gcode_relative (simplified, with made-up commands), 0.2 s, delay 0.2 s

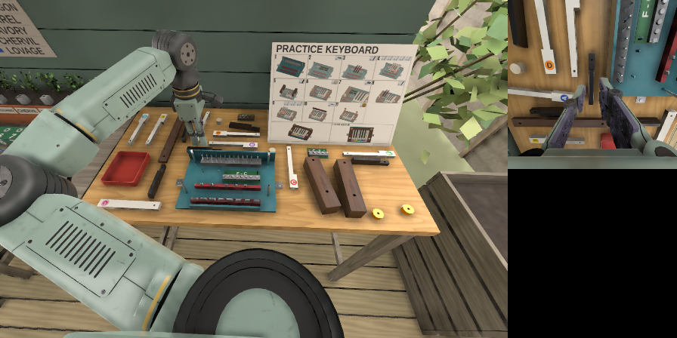R 686 186 72, 0 0 -100, -100 0 0, 23. Base. Camera 231 3 496, 62 3 -78, 4 -100 0

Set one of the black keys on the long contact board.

G91 G1 X0.4 Y0.5 Z-17.4 A0.5 B0.1 C-0.6 S23.3
